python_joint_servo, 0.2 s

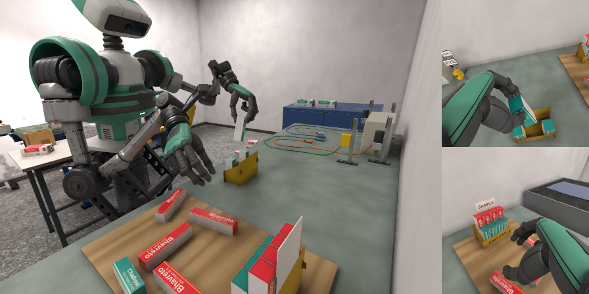R joints 4 10 -14 134 -43 -102 90, 438 -287 166, 59 -9 -80, 6 -98 16, 48, tips 15 15 124, 24 78 125, 6 78 125, -10 41 66, -21 39 59. L joints 54 46 -49 124 52 -72 62, 456 39 217, -2 -41 -91, -98 17 -6, 24, tips 15 -27 124, 24 -67 125, 7 -66 125, -10 -42 56, -22 -42 51. Torso joints 332. Base. Camera 590 -684 376, -27 90 -33, 96 27 -5
right.servo_j([0.076, 0.169, -0.240, 2.336, -0.748, -1.783, 1.574])
right.gripper.move(0.048)
right.move_thumb(0.015, 0.015, 0.124)
right.move_index(0.024, 0.078, 0.125)
right.move_middle(0.006, 0.078, 0.125)
right.move_ring(-0.010, 0.041, 0.066)
right.move_little(-0.021, 0.039, 0.059)
left.servo_j([0.935, 0.797, -0.847, 2.168, 0.905, -1.262, 1.085])
left.gripper.move(0.024)
left.move_thumb(0.015, -0.027, 0.124)
left.move_index(0.024, -0.067, 0.125)
left.move_middle(0.007, -0.066, 0.125)
left.move_ring(-0.010, -0.042, 0.056)
left.move_little(-0.022, -0.042, 0.051)
torso.move(0.332)
base.move(0.000, 0.000, 0.000)

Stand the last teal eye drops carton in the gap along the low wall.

right.servo_j([0.027, 0.144, -0.050, 2.329, -0.689, -1.802, 1.629])
right.gripper.move(0.047)
right.move_little(-0.022, 0.039, 0.059)
left.servo_j([0.965, 0.796, -0.932, 2.180, 0.849, -1.253, 0.892])
left.gripper.move(0.009)
left.move_thumb(0.016, -0.037, 0.122)
left.move_index(0.023, -0.062, 0.124)
left.move_middle(0.006, -0.063, 0.124)
left.move_ring(-0.011, -0.042, 0.057)
left.move_little(-0.021, -0.042, 0.051)
